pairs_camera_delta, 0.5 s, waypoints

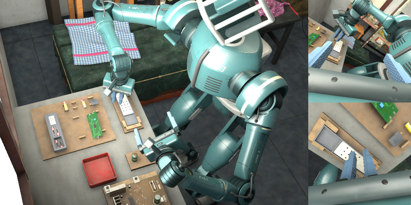R -144 -10 1611, -13 62 77, -96 -26 5, 16. L -2 71 1336, -27 -65 71, 88 -46 -9, 110. Base. Camera 1358, 7 -60 -80

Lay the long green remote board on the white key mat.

R: position x=-33 y=+19 z=-25 rotation rx=-6.9 ry=+25.0 rz=+39.0 grip=-1 | L: position x=+0 y=+0 z=+0 | base forward=+0 left=+0 turn_left=+0.0
